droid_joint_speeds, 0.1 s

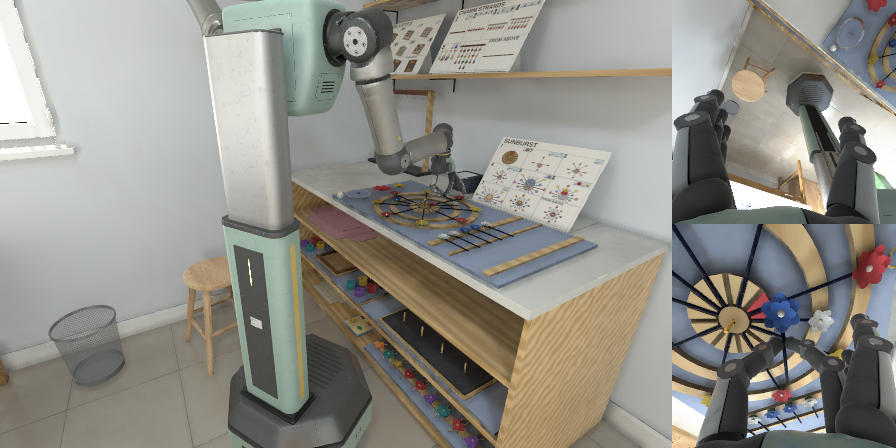R joints 16 4 13 84 -27 -97 58, 562 -333 882, 6 -8 -99, 71 -70 10, 0, tips 0 -10 145, 23 80 145, 0 8 146, -23 78 145. L joints 161 52 -139 121 -84 39 -127, 411 330 1315, 0 0 -100, 0 -100 0, 126, tips 0 76 145, 23 -74 147, 0 -74 147, -23 -74 147. Torso joints 888. Base. Camera -792 -690 1308, 78 50 -38, 53 -85 -2

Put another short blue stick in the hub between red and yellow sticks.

[0.20, -0.04, -0.67, -0.30, 0.38, 0.06, 0.51, 1.00, 0.000, 0.000, 0.000, 0.000, 0.000, 0.000, 0.000, 0.000, 0.000, 0.000, 0.000, 0.000, 0.00, 0.00, 0.00, 0.00, 0.00, 0.00, 0.00, 0.00, 0.000, 0.000, 0.000, 0.000, 0.000, 0.000, 0.000, 0.000, 0.000, 0.000, 0.000, 0.000, 0.000, 0.000, 0.000, 0.00]
